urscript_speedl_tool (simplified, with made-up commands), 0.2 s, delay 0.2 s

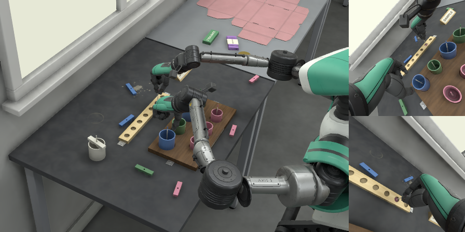R 11 1117 1465, -8 100 3, -88 -8 47, 0, tips 15 37 125, 17 51 125, 7 44 72, -10 40 64, -21 39 58. L 47 1061 1220, -4 100 6, 67 7 -74, 29, tips 15 -16 125, 15 -76 126, 7 -43 74, -10 -41 66, -22 -39 59. Base. Camera 1191, 4 65 76, 100 -7 0

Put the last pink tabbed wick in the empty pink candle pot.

right: speedl(in_tool([0.013, -0.030, -0.139, 0.00, 0.00, 0.00]), a=5)
right: rq_move(255)
right: set_thumb([0.000, 0.000, 0.000])
right: set_index([0.000, 0.000, 0.000])
right: set_middle([0.000, 0.000, 0.000])
right: set_ring([0.000, 0.000, 0.000])
right: set_little([0.000, 0.000, 0.000])
left: speedl(in_tool([-0.143, 0.158, 0.004, -0.14, -0.02, -0.01]), a=5)
left: rq_move(118)
left: set_thumb([0.001, -0.006, 0.000])
left: set_index([0.000, 0.000, 0.000])
left: set_middle([0.000, 0.000, 0.000])
left: set_ring([0.000, 0.000, 0.000])
left: set_little([0.000, 0.000, 0.000])
set_base([0.000, 0.000, 0.00])
